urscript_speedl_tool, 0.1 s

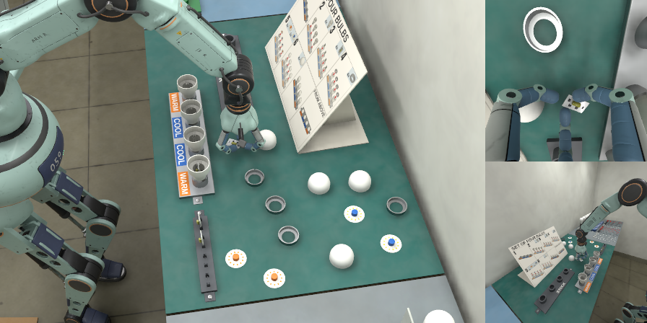R -33 1239 1030, 0 100 0, -90 0 43, 25, tips 0 -20 131, 18 9 132, -19 9 132. Base. Camera 1265, -2 78 62, 100 2 0

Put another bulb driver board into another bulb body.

speedl(in_tool([0.000, 0.000, -0.080, 0.00, 0.00, 0.44]), a=5)
rq_move(237)
set_thumb([0.000, 0.000, 0.000])
set_index([0.000, 0.000, 0.000])
set_middle([0.000, 0.000, 0.000])
set_base([0.000, 0.000, 0.00])
